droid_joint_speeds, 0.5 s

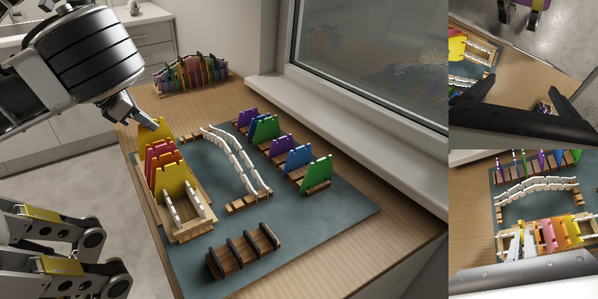R joints 121 41 -116 139 -114 81 112, 394 -159 169, 57 -13 -81, -22 -98 0, 6. L joints 120 32 -93 101 -62 98 -110, 391 103 294, 0 0 -100, 0 100 0, 110. Torso joints 348. Base. Camera 179 -728 528, 48 63 -61, 77 -64 -5

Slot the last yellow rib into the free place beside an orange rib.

[-0.14, -0.04, -0.09, 0.01, -0.22, 0.00, 0.11, 1.00, 0.00, 0.00, 0.00, 0.00, 0.00, 0.00, 0.00, 0.00, 0.000, 0.000, 0.000, 0.000]
